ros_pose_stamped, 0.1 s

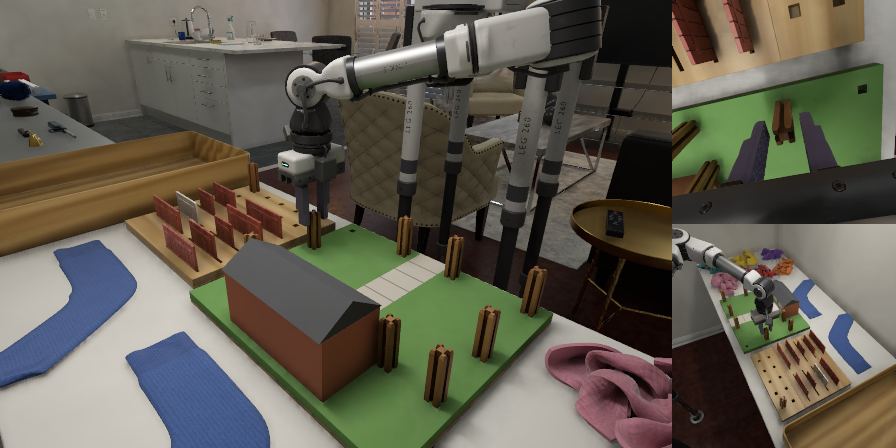R 649 -15 87, 0 0 -100, -100 9 0, 32. Base. Camera 1141 483 406, -67 -60 -43, -67 74 0
pose: {position: {x: 0.6494, y: -0.0152, z: 0.0870}, orientation: {x: 0.676, y: -0.737, z: 0.001, w: 0.001}}
gripper: {position: 0.0321}
base: {forward: 0.0000, left: 0.0000, turn_left: 0.000}

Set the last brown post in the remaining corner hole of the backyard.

pose: {position: {x: 0.6487, y: -0.0184, z: 0.1096}, orientation: {x: 0.676, y: -0.737, z: 0.001, w: 0.001}}
